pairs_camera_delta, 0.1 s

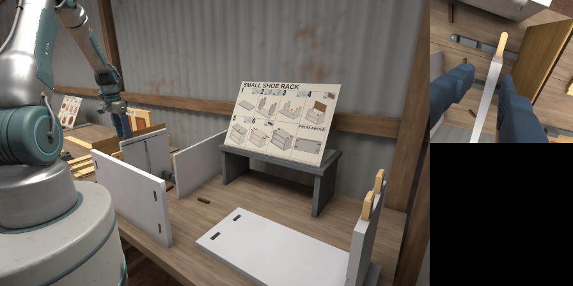R -405 -38 1082, 9 92 38, -76 -18 62, 40. Base. Camera 1361, -5 -94 -33

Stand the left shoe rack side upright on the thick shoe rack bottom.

position x=+5 y=+23 z=+9 | base forward=+0 left=+0 turn_left=+0.0
